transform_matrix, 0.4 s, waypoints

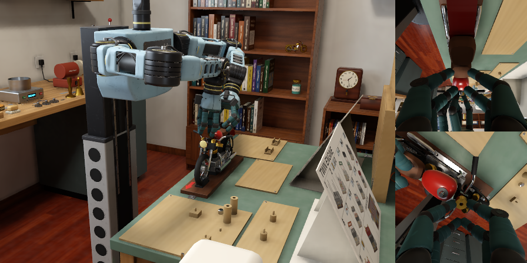R 323 -73 982, -11 -7 -99, 56 -83 0, 14, tips 18 -15 131, 19 16 131, -19 5 128, -19 -6 127. L 338 46 972, 1 -62 -79, 100 1 1, 22, tips 18 19 130, 19 -19 130, -19 -13 128, -19 13 128. Base. Camera 803 -1242 1370, -38 88 -29, 91 40 2
right matrix: 0.821 0.560 -0.112 0.323 0.555 -0.829 -0.074 -0.073 -0.134 -0.002 -0.991 0.982; gripper: 0.014; thumb: 0.018 -0.015 0.131; index: 0.019 0.016 0.131; middle: -0.019 0.005 0.128; ring: -0.019 -0.006 0.127
left matrix: 0.001 1.000 0.010 0.338 0.786 0.005 -0.619 0.046 -0.619 0.008 -0.786 0.972; gripper: 0.022; thumb: 0.018 0.019 0.130; index: 0.019 -0.019 0.130; middle: -0.019 -0.013 0.128; ring: -0.019 0.013 0.128
base: 0.000 0.000 0.000

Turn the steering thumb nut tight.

right matrix: 0.686 0.722 -0.093 0.326 0.716 -0.692 -0.094 -0.076 -0.132 -0.002 -0.991 0.982; gripper: 0.016; thumb: 0.018 -0.017 0.131; index: 0.019 0.018 0.131; middle: -0.019 0.007 0.128; ring: -0.019 -0.008 0.127
left matrix: 0.003 1.000 -0.001 0.338 0.789 -0.003 -0.614 0.046 -0.614 0.001 -0.789 0.966; gripper: 0.006; thumb: 0.018 0.015 0.129; index: 0.017 -0.014 0.128; middle: -0.019 -0.012 0.128; ring: -0.019 0.012 0.128
